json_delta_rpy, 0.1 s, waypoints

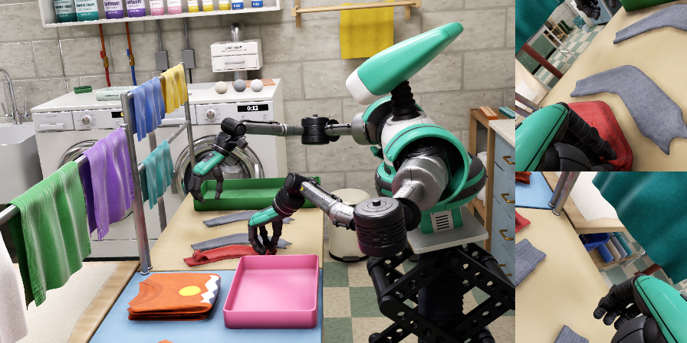R 623 -148 91, 0 1 -100, 88 47 0, 33, tips 15 23 124, 21 71 125, 4 71 125, -12 72 122, -27 74 109. L 447 108 30, 6 -3 -100, -87 48 -7, 0, tips 14 -37 125, 23 -49 125, 3 -48 125, -13 -47 122, -28 -49 109. Base. Camera 369 1550 675, 6 -96 -29, -100 -4 -8

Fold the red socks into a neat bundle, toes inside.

{"right": {"position": {"x": 0.3, "y": 0.5, "z": -0.5}, "rotation": {"roll": -0.3, "pitch": 0.1, "yaw": -0.1}, "grip": 0.34, "thumb": {"thumb_x": 0.1, "thumb_y": -0.3, "thumb_z": 0.1}, "index": {"index_x": 0.0, "index_y": -0.7, "index_z": 0.0}, "middle": {"middle_x": 0.0, "middle_y": 0.1, "middle_z": 0.0}, "ring": {"ring_x": 0.0, "ring_y": -0.1, "ring_z": 0.0}, "little": {"little_x": 0.1, "little_y": -0.2, "little_z": 0.0}}, "left": {"position": {"x": 10.2, "y": -4.6, "z": 25.0}, "rotation": {"roll": 2.1, "pitch": 4.4, "yaw": 1.3}, "grip": 0.01, "thumb": {"thumb_x": 3.4, "thumb_y": -23.6, "thumb_z": -9.4}, "index": {"index_x": -3.8, "index_y": 13.2, "index_z": -5.6}, "middle": {"middle_x": 1.2, "middle_y": 6.2, "middle_z": -3.3}, "ring": {"ring_x": 0.0, "ring_y": -0.2, "ring_z": 0.0}, "little": {"little_x": 0.4, "little_y": -0.5, "little_z": 0.5}}, "base": {"forward": 0.0, "left": 0.4, "turn_left": 0.0}}
